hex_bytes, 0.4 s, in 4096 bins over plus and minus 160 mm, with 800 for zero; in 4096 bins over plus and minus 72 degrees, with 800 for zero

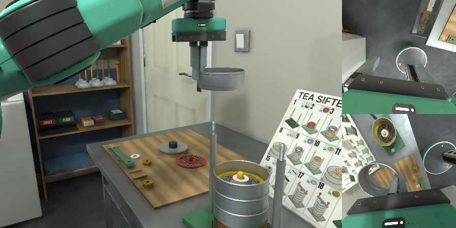R 61 85 658, 0 100 1, -98 1 -21, 3. L -475 144 1245, 0 100 0, 51 0 -86, 110. Base. Camera 419, -1 26 97, 100 2 0

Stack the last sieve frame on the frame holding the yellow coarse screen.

CD68568017FE80782AFFF8008047FF800800800000800800800
